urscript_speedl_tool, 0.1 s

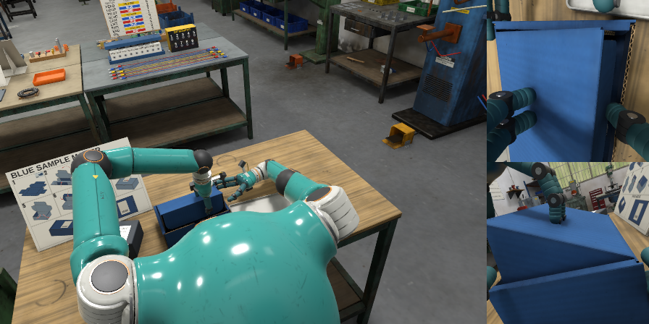R -143 834 943, -82 0 -57, -55 26 80, 126, tips 0 -73 145, 12 72 147, -12 74 146. L -197 797 862, -13 95 29, 37 32 -87, 60, tips 0 42 145, 12 -36 146, -12 -36 146. Base. Camera 1739, -4 59 80, 100 7 0

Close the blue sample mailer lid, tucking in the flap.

speedl(in_tool([0.000, 0.000, 0.000, 0.00, 0.00, 0.00]), a=5) # right
rq_move(0) # right
set_thumb([0.000, 0.000, 0.000]) # right
set_index([0.000, 0.000, 0.000]) # right
set_middle([0.000, 0.000, 0.000]) # right
speedl(in_tool([-0.001, 0.013, 0.008, 0.14, 0.00, -0.03]), a=5) # left
rq_move(163) # left
set_thumb([0.000, 0.000, 0.000]) # left
set_index([0.000, 0.000, 0.000]) # left
set_middle([0.000, 0.000, 0.000]) # left
set_base([0.000, 0.000, 0.00])
